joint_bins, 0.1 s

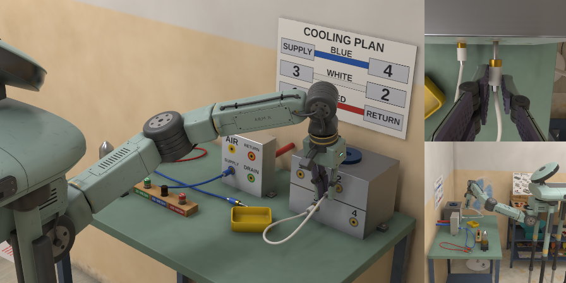R joints 5 107 79 62 -89 -102 -63, 763 -381 129, 20 -1 -98, -9 -100 0, 14. Torso joints 581. Base. Camera -546 -1005 917, 73 54 -42, 59 -81 0

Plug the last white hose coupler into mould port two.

129 128 128 125 129 128 130 0 128 128 128 128
